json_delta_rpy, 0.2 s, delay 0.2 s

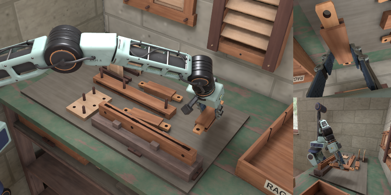R 424 -664 123, 49 -12 -86, 23 97 0, 44. Base. Camera -476 -742 878, 74 25 -62, 33 -94 2

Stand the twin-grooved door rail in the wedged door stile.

{"arm": {"position": {"x": 0.5, "y": 0.8, "z": 15.4}, "grip": 0.25}}
